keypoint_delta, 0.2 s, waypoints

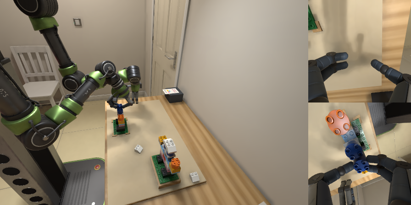R -169 464 642, -13 98 13, -99 -13 5, 22, tips 0 -18 128, 12 22 131, -12 20 130. L -102 528 820, 0 100 0, -3 0 100, 48, tips 0 33 129, 12 -32 130, -12 -32 131. Base. Camera 601, 3 55 84, 100 -5 0

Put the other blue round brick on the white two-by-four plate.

R501506501483497498513501497t500517492i500481488m500482489 L500500500499500505500500496t500499499i500500500m500500500 B500500500
